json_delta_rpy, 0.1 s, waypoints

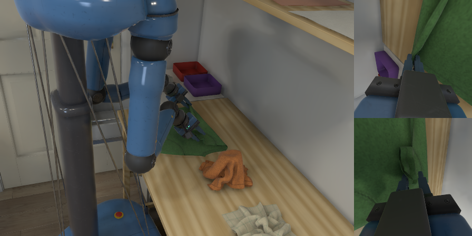R 402 -30 818, 71 0 -71, 71 -1 71, 28. L 484 236 815, 71 0 -71, -71 2 -71, 8. Base. Camera -288 -1078 1665, 41 75 -52, 90 -44 7

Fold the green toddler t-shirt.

{"right": {"position": {"x": 0.7, "y": 0.0, "z": 0.9}, "rotation": {"roll": 0.1, "pitch": 0.9, "yaw": 0.1}}, "left": {"position": {"x": 0.2, "y": 0.4, "z": 0.4}, "rotation": {"roll": 0.0, "pitch": -0.3, "yaw": 0.0}, "grip": 0.28}, "base": {"forward": -0.5, "left": 0.1, "turn_left": 0.0}}
